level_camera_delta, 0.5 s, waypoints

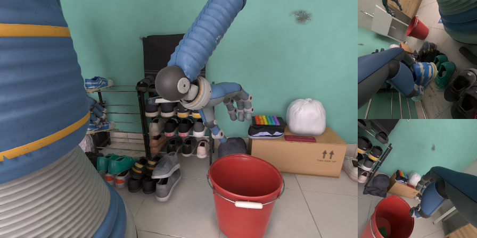R 155 285 653, 40 89 21, 58 -42 69, 81, tips 26 21 199, 37 128 200, 7 128 200, -22 129 194. L -505 416 1084, 18 88 44, -92 0 38, 55, tips 27 -32 198, 37 -113 200, 7 -112 200, -22 -107 194. Camera 771, -2 36 93, 100 6 0

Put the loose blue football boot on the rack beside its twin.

R500500500500500500501t500500500i500500500m500501500r500500500 L519306499517486493486t500478496i500515497m500507498r500500500
